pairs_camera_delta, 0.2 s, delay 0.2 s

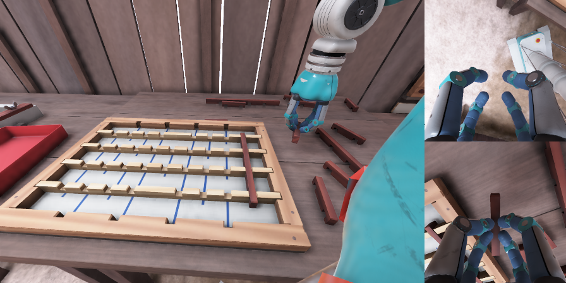R 213 -40 385, -1 79 62, 30 59 -75, 13, tips 0 -11 121, 14 0 123, 0 15 122, -13 0 122. L -435 80 -20, 1 79 61, 39 -56 73, 31, tips 0 22 123, 22 0 123, 0 -22 123, -22 0 123. Base. Head -43 38. Camera 278, 0 -79 -61

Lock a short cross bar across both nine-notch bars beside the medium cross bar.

R: position x=-105 y=+24 z=-32 rotation rx=-0.1 ry=-11.5 rz=-9.0 grip=-12 thumb thumb_x=+0 thumb_y=+21 thumb_z=-15 index index_x=-34 index_y=+0 index_z=-27 middle middle_x=+0 middle_y=-32 middle_z=-25 ring ring_x=+33 ring_y=+0 ring_z=-26 | L: position x=+0 y=+0 z=+0 rotation rx=+0.0 ry=+0.0 rz=+0.0 grip=+1 thumb thumb_x=+0 thumb_y=+1 thumb_z=-1 index index_x=+0 index_y=+0 index_z=+0 middle middle_x=+0 middle_y=+0 middle_z=+0 ring ring_x=+0 ring_y=+0 ring_z=+0 | base forward=+0 left=+0 turn_left=+0.0
